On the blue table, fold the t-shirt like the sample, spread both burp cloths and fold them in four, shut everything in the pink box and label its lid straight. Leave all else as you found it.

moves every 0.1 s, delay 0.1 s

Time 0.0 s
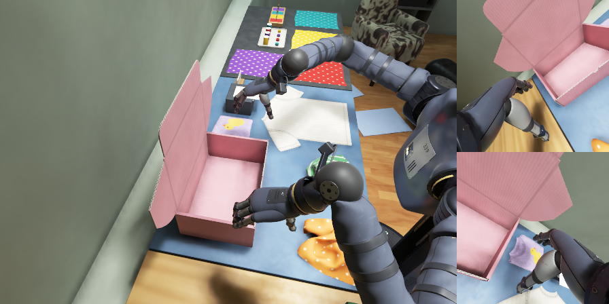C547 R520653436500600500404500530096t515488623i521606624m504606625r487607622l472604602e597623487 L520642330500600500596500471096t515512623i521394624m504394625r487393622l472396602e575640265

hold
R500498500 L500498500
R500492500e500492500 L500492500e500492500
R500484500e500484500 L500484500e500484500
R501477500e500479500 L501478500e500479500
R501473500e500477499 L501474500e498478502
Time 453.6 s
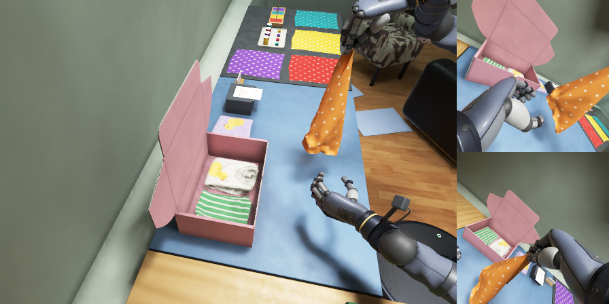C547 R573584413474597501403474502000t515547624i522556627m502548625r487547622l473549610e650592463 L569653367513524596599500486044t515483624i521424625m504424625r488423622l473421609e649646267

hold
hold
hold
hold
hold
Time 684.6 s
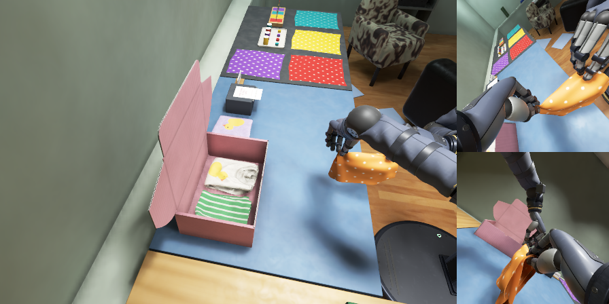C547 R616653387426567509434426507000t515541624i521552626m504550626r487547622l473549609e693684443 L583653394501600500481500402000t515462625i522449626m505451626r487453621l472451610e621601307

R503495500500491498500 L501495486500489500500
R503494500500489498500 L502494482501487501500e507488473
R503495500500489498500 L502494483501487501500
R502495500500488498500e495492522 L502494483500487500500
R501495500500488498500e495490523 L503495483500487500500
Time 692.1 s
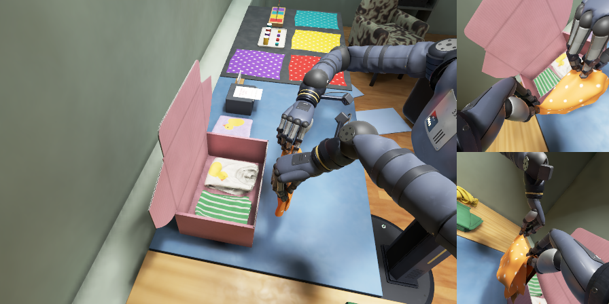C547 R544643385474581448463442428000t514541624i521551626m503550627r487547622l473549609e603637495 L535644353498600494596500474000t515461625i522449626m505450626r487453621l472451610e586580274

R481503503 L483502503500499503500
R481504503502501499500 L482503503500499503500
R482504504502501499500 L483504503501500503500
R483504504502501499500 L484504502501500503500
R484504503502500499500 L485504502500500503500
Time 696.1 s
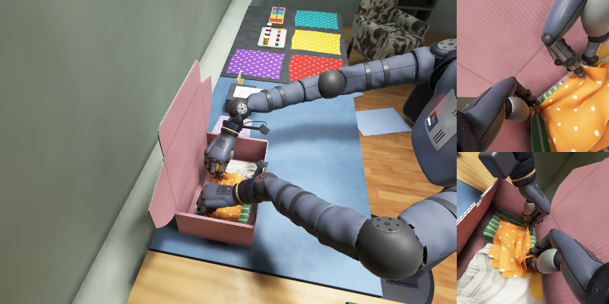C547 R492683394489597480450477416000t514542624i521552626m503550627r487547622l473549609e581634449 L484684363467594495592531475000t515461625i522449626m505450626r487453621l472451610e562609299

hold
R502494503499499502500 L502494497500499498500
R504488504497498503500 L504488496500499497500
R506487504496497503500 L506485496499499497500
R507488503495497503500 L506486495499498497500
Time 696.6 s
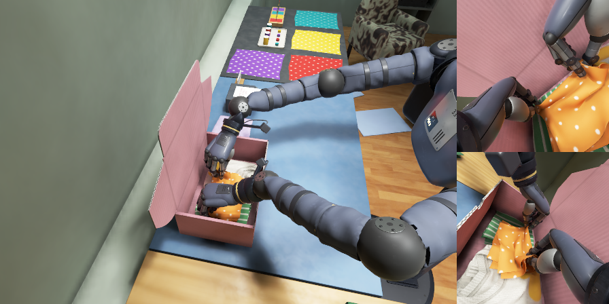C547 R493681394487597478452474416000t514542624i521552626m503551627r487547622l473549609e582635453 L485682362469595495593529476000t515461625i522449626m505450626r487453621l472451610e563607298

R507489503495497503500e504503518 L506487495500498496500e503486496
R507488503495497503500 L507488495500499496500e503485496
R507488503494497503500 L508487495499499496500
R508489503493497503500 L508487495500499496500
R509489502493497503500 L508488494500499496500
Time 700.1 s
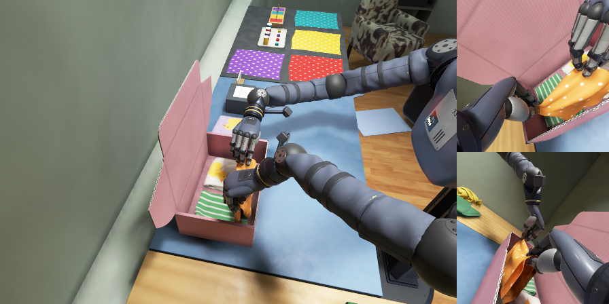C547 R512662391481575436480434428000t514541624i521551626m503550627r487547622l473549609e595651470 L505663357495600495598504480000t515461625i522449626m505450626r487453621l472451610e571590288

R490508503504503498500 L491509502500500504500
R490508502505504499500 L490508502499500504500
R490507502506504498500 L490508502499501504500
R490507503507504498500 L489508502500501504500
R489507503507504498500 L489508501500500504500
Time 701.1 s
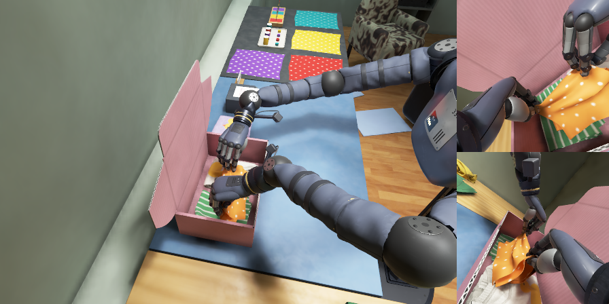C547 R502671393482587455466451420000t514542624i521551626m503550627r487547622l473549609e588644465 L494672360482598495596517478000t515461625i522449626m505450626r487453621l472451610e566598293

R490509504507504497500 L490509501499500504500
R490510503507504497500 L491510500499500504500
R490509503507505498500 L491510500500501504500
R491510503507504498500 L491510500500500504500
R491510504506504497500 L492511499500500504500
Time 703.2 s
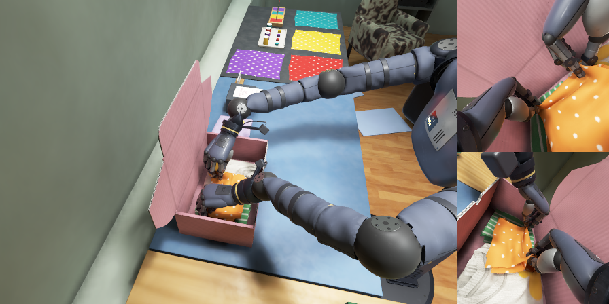C547 R492684394488597478451475417000t514542624i521552626m503551627r487547622l473549609e581634450 L483684363467594495592531476000t515461625i522449626m505450626r487453621l472451610e562609300

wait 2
R500500502t506531483i498479490m502488493r500502500l499502500 L500500498t505465482i497521490m500509494r500498501l500498500
R499500503501501500500t503513494i499497498m501500497r500508500l499506500 L499500496t502483492i499506496m500499497r500491501l499492500
R499501504t502493500i500509499m502510498r499519502l499513501 L499500495t500504499i499493499m500488500r499485500l499486500
Rt502486501i500509499m502513499r500512500l500514500 Lt500511500i499486500m500486500r500488500l500485500
Rt501483502i500512499m502512499r501508499 Lt500513501i499487499m500487500r501492499l501491500
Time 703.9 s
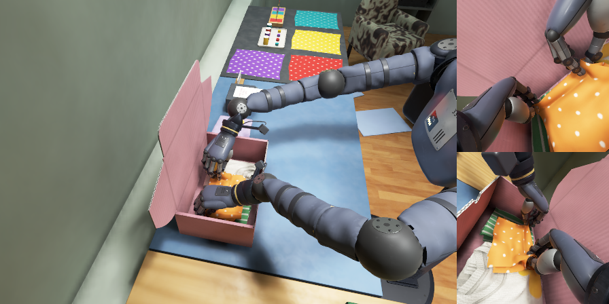C547 R491684395488597479450476417002t515540623i521557626m503557625r487560623l472559610e581634450 L483684362467594495592531476004t515462624i521443625m504442625r487442622l471441610e562609299

Rt500490501m501507500r501504499l501507499 Li500491500m500494500r501494500l501494500
Rt500497500i500503500m501502500 Lt500503500i500498500m500499500r500496500
Rm500499500r500502500 Li500501500
Rt500501500 L500499501t500499500i500502500
R500499499
hold
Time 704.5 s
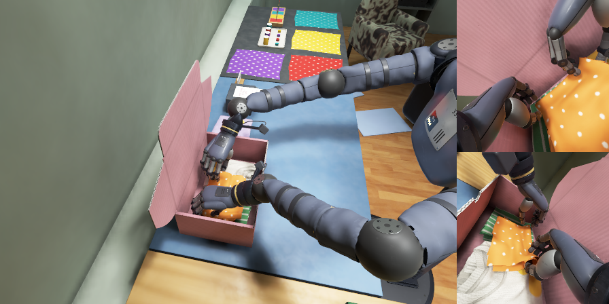C547 R491684395488597479450476417023t515528624i521566625m504565625r488566622l473568609e581634450 L483684362467594495592531476023t515472624i521434625m504434625r487434622l472432610e562609299

L500499500
R500499500
L500499500
R500499499 L500499500
hold
R500499500
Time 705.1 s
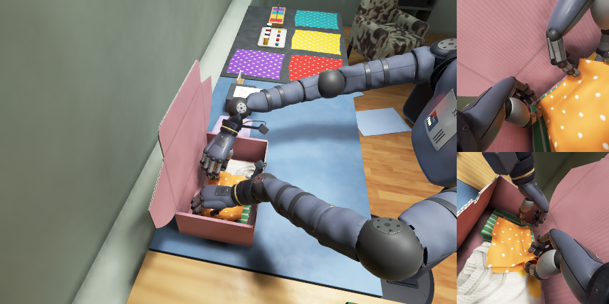C547 R491683395488597479450476417022t515528624i521566625m504565625r488566622l473568609e581634450 L483684362467594495592531476023t515472625i521435625m504434625r487434622l472432610e562609299

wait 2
R501499501501500500500 L500499500
R503496507502500499500 L499492499499500500500
R504491512503500499500 L498485498
R504486512502501499500 L499482498501501501500
R504482508501502499500 L500481498502501500500
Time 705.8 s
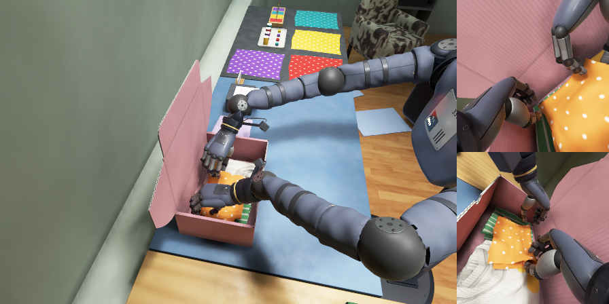C547 R492682398489598482450479416022t515528624i521566625m504565625r488566622l473568609e582633453 L482681361467594494592530476022t515472625i521435625m504434625r487434622l472432610e562607299

R504481505500503500500 L501481497502501499500e504487493
R504480504500504500500 L501480497502501499500e504485494
R504480505499506501500 L503481498503501499500
R505479504498509502500 L504481498503502499500
R508481504498510501500 L504481497503502499500
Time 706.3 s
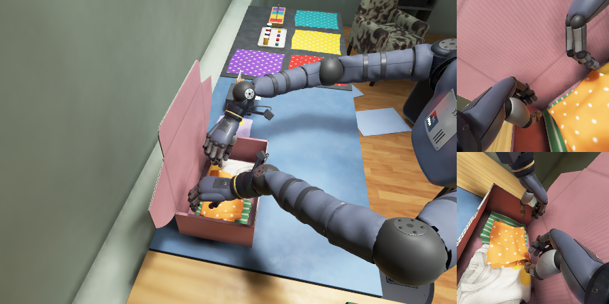C547 R494671401487598483444479420022t515528624i521566625m504565625r488566622l473568609e583630464 L483671360468595499592531475022t515472625i521435625m504434625r487434622l472432610e565601294

R509480502498510501500e506490523 L505482497503502499500
R508481502498510502500e505487521 L506482497503502499500
R508481503498510502500 L506482497503502499500
R509482503498510501500 L506483496503502499500
R509483504498510501500 L507483496504503499500
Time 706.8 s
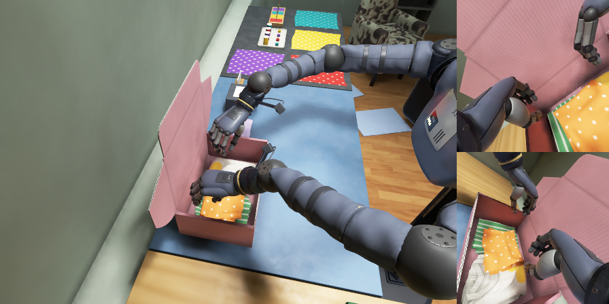C547 R498661403480597483431474433022t515528624i521566625m504565625r488566622l473568609e586625476 L486661359470595505591531474022t515472625i521435625m504434625r487434622l472432610e569596289

R508484504497511501500 L507484495504503499500
R507484505496513500500 L506484495504504500500e510491489
R507485506496513500500 L507485494504504500500
R508485507496513501500 L507485494504503500500
R508486508496513501500 L507486493505503499500
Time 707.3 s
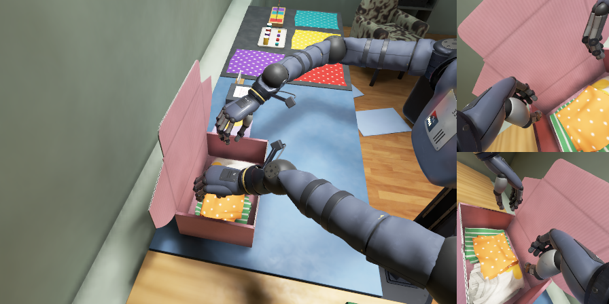C547 R502652405475595482418469451022t515528624i521566625m504565625r488566622l473568609e589622483 L489652356471595514590532470022t515472625i521435625m504434625r487434622l472432610e574592282

R508487507496513500500 L507486492505504499500
R508487508496513500500 L508487492504504500500
R507488508496512500500 L508489492504504500500
R504493505498507500500 L505493495
hold
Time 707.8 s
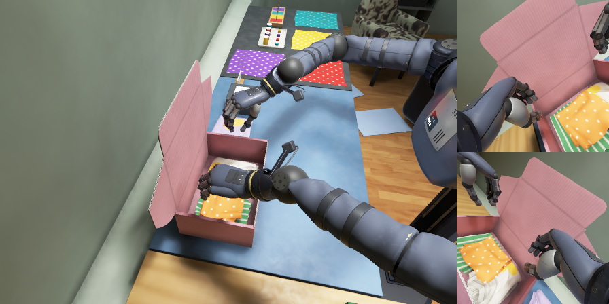C547 R506645409470593481410466475022t515528624i521566625m504565625r488566622l473568609e592622487 L494645353473593524588534467022t515472625i521435625m504434625r487434622l472432610e581591275

hold
R500501500500500500500
hold
hold
hold
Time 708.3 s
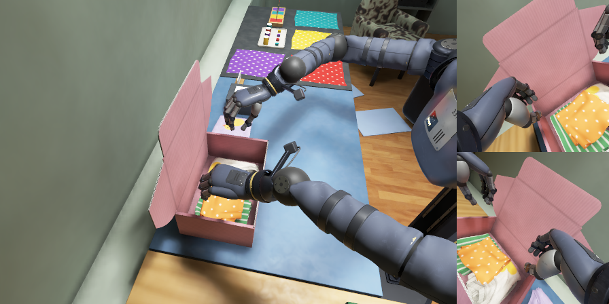C547 R506644410469593482409465477022t515528624i521566625m504565625r488566622l473568609e592622488 L494644352473593524588534466022t515472625i521435625m504434625r487434622l472432610e581590274

hold
R501499507495502498500t500491500i500508500m500509500r500509500l500508500 L500497500504499498500t500508500i500492500m500492500r500492500l500491500
R503497513490504496500t500483500i500517500m500516500r500515500l500515500 L500495500509499495500t500517500i500483500m500484500r501488500l500485500e502506496
R504496515488505496500t500476500i500523500m500518501r500521500l500519500 L500493500510498494500t500523500i500477500m500478500r501482501l500481500
R504496514488505496500t500474500i500525500m500521501r500525500l500520497e510503512 L500494500510498495500t500526500i500475500m500476500r500479501l500481497
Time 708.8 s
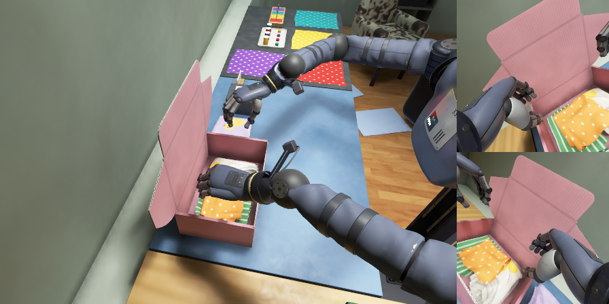C547 R507643413472592474407467484046t515517625i521578626m504577625r488577622l472580609e594623490 L494643353477592532590533471046t515483625i521422626m504423626r488425622l472420610e582591274

R503498514489505495500t500476498i500520500m500525500r500525500l500519494e510502512 L499493500510499495500t500525498i500476498m500475499r500474500l501484495
R503497514489505495500t500484498m500520499r500517499 L499494500510499495500m500483499r500479499l501489495
R503497514488505496500i500507499r500508499 L500494501510498495500i500493499l500492496
R503497514488505496500l500503498 L501495501510498494500l499493496
R503498514489505496500i500503499l500502499 L500495501510498494500
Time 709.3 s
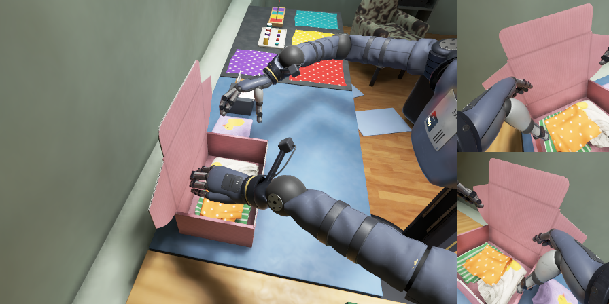C547 R509641420476587457404473500096t515488623i521603625m504606625r488606622l472602603e599625496 L494639354484586548594529479096t515512623i521394624m504394625r488394622l473400605e583593272

R503498512489505496500 L500494501510498495500
R503499512488505497500 L500495501510498496500
R503498512488505498500l500501500 L500495501511497496500
R503499513489506500500 L501495501511496496500
R502499512489507501500 L501494502511496497500
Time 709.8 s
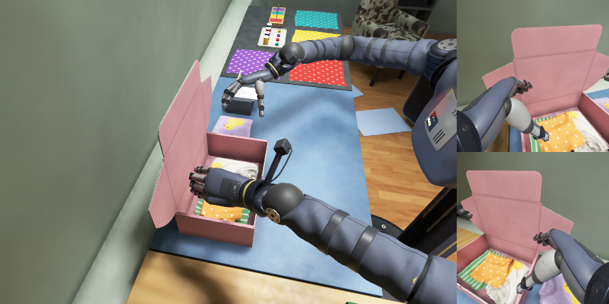C547 R510640426475577441403480514096t515488623i521606624m504606625r488606622l472604602e606629501 L494636355489576564597523489096t515512623i521394624m504394625r488393622l473398604e584596271

R502500512489507501500 L500495503511496498500
R502499511489507501500 L500495503511495498500e501499499
R501500511489508501500 L500495503511495497500e502496499
R501500511489508501500 L500495504511496497500e501501499
R500500511489507502500 L500496504511496497500e500510498
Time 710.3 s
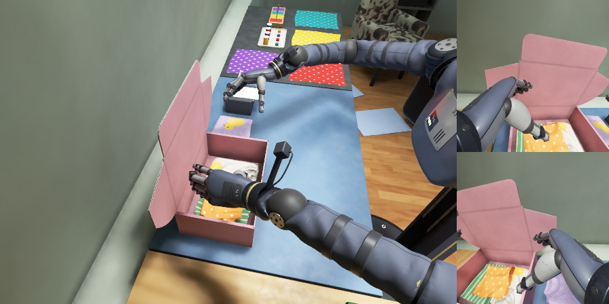C547 R511639432465563431407483532096t515488623i521606624m504606625r488606622l472603603e612635504 L494633357486562577598519502096t515512623i521394624m504394625r488393622l473398604e585596269

R499500511489507502500 L499495504511495497500
R500500510489507501500 L499496504511495497500
R500500510489507501500 L499496505511495498500
R499500510488507501500 L499496504511495498500
R498500509488507501500 L499496504511495497500
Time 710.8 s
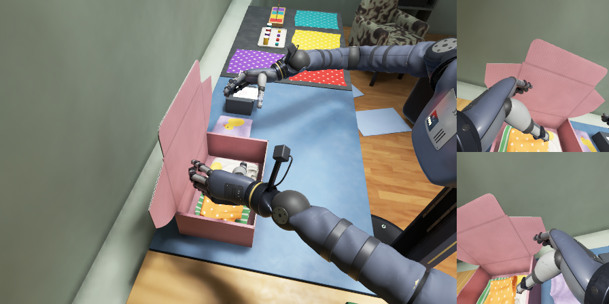C547 R510639438454547425412489547096t515488623i521606624m504606625r488606622l472603603e618642505 L493630360482546587598513514096t515512623i521394624m504394625r488393622l473398603e585603268

R498500509489508502500e507515497 L499496505511494498500
R498500509491508504500 L499497505510493499500
R498500509491508505500 L499497505510492500500
R497499509491508505500 L498496507511492501500
R496500510491509505500 L497497507511492501500
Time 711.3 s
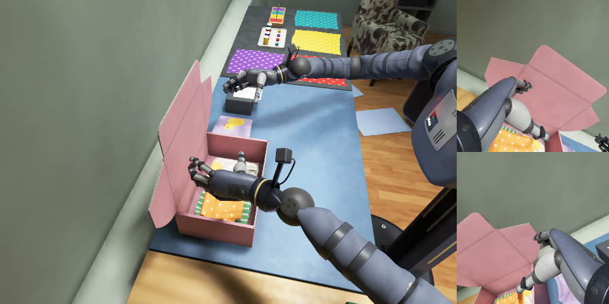C547 R509638443440529425421494561096t515488623i521606624m504606625r488606622l472603603e622651502 L492627363472529591596507528096t515512623i521394624m504394625r488393622l473398603e586617268

R494500510491509505500 L497497508511492502500
R493501509491509505500 L496498507510491502500
R492501508491509506500 L496498507510491501500
R490501506491509506500 L496498506511492501500
R488501505492508505500 L495499505510492501500e499532518
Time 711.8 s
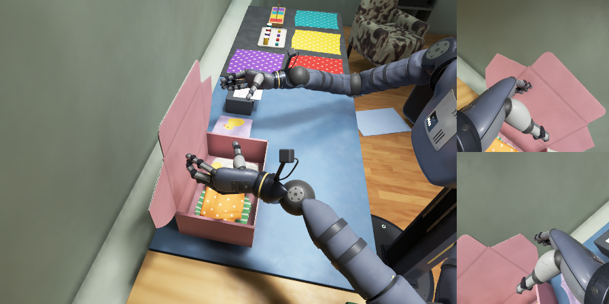C547 R504637448427510433432498574096t515488623i521606624m504606625r488606622l472603603e624664492 L490625366457511589590502543096t515512623i521394624m504394625r488393622l473397603e584634274

R485501502 L493499503506495501500
R481500500498502501500 L492499502
R476499498 L492499502
R476500496500500500500 L493499502
R484500496 L495499501
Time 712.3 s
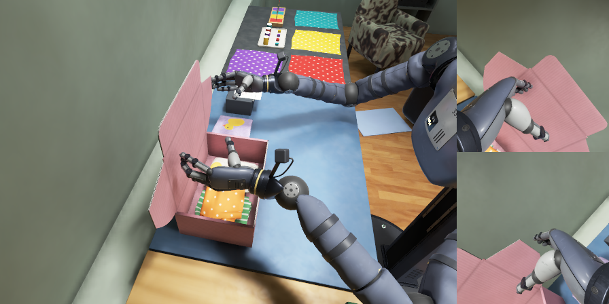C547 R494637449423503437437500577096t515488623i521606624m504606625r488606622l472603603e618668481 L486624367452504587587500549096t515512623i521394624m504394625r488393622l472397603e583642280

hold
hold
hold
hold
hold
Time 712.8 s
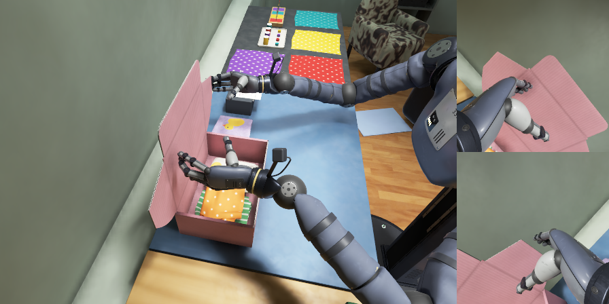C547 R491637448423504437437500577096t515488623i521606624m504606625r488606622l472603603e615667480 L485624368452504587587500548096t515512623i521394624m504394625r488393622l472397603e582642281

hold
hold
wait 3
R499500494e498500498 L498500500
R498499488e496501493 L497500500
R498499486e496503490 L497500500
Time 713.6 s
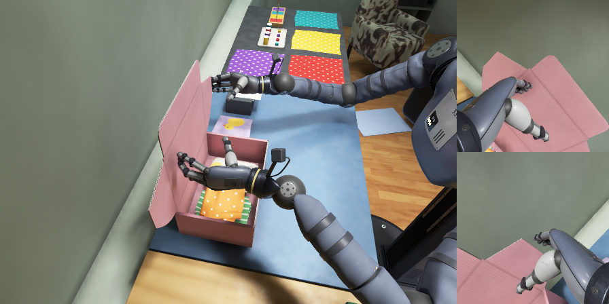C547 R491637446423504437437500577096t515488623i521606624m504606625r488606622l472603603e614667479 L484624368451504587587500549096t515512623i521394624m504394625r488393622l472397603e582642281

R499499488e497504490 L498500500500499500500
R502500489e499504492
R504500490e501504494 L500499501
R507500491e503505495
R510500491e505506496
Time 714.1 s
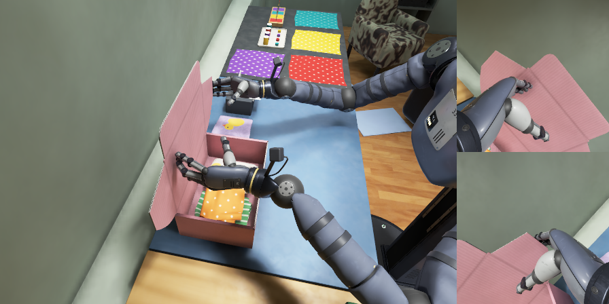C547 R492637440423504437437500578096t515488623i521607624m504606625r488606622l472603603e613669475 L483624368451504587587500549096t515512623i521394624m504394625r488393622l472397603e581642282

R512499493e507506499
R512499495i500498501e508505500
R512500496e508505501
R512500496e508505501
R512500495e508506500
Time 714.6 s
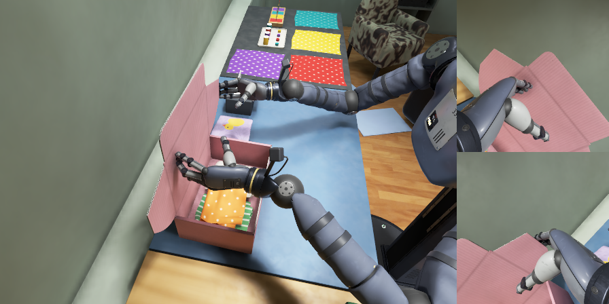C547 R498637437423504437437500577096t515488623i521606624m504606625r488606622l472603603e617672474 L483624368451504587587500549096t515512623i521394624m504394625r488393622l472397603e581642282

R512500494e507505499
R511500493e507505498
R510500492e506505497
R510500491e505505496
R510500490e505505496
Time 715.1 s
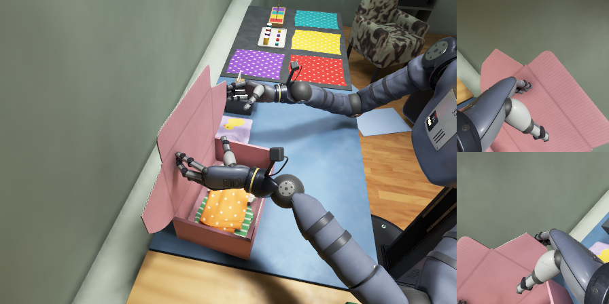C547 R504637434423504437437500578096t515488623i521606624m504606625r488606622l472603603e621675473 L483624368451504587587500549096t515512623i521394624m504394625r488393622l472397603e581642282

R509500490i499498501e504505495
R507500491e503504494
R504500494e502502496
Re501500499
R500500499
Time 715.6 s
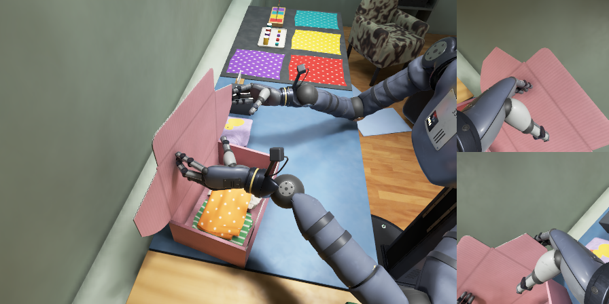C547 R508637430423504437437500578096t515488623i521605625m504606625r488606622l472603603e623677471 L483624368451504587587500549096t515512623i521394624m504394625r488393622l472397603e581642282

hold
hold
Lm500499501
Ri501501500
hold
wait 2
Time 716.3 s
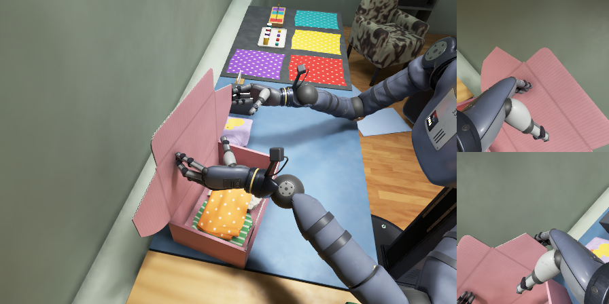C547 R508637430423504437437500577096t515488623i521606624m504606625r488606622l472603603e623677471 L483624368451504587587500549096t515512623i521394624m504394626r488393622l472397603e581642282

hold
Lm500500499
hold
hold
Ri499500500
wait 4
Ri500499500
hold
hold
hold
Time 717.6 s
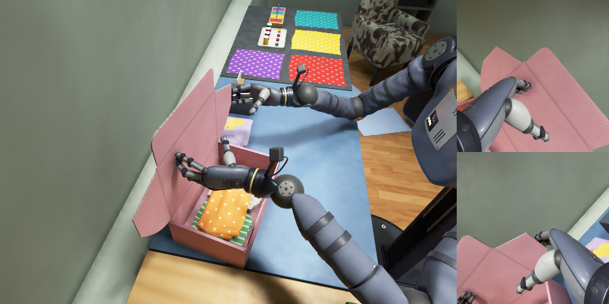C547 R508637430423504437437500577096t515488623i521605624m504606625r488606622l472603603e623677471 L483624368451504587587500549096t515512623i521394624m504394625r488393622l472397603e581642282

hold
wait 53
R499499501t500503501i500494502m500497500r500497500l500497502 L504500496501501500500t500492501i500506501m500504500r500503500l500503502
R497499503t500505501i500490501m500495500r500495500l500496502 L507501493t500483501i500515501m500513500r500512500l500510505
R496499503i500495501m500495500r500495500l500496502 L508501490500501500500t500484501i500514500m500513500l500510505e509502491
R496499503t500506500i501500500m500495500r500495500l500495502 L508500489t500487500i500511500m500513500r499510499l500510504e510503491
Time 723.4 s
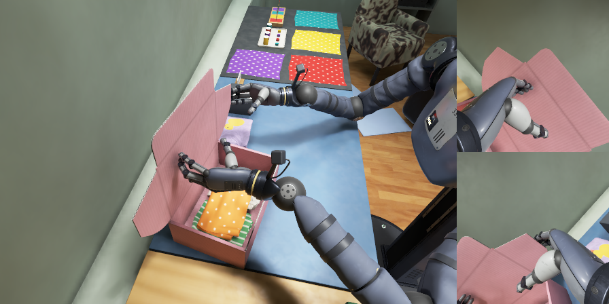C547 R507637430423504437437500577096t515490624i520600625m504603625r488603622l473600605e622676471 L485625366451503587587499549088t515504624i521402626m504399625r488398622l472401605e583642280

R496499503500501501500t500506500m500495500r500495500l499495502 L507501489500502500500t500487500i500512500m500513500r499511500l500511502e510501490
R496499503t500506500i500501500m500495500r500495500l499495502 L505502488t500488500i500513500m500512500r500512500l500511501e509498490
R496499502500500500500t500506500m500495500r500495500l499494501 L504503487500501500500t500494500i500506500m500511500r500512500l500505500
R496499502t500506500m500495500r500495500l500496500 L503502487500501500500t500497500i500504500m500505500r500506500l500504500
R497500502t500506500m500495500r500495500l500499499 L503502487t500502500i500501500m500501500r500505500l500503500
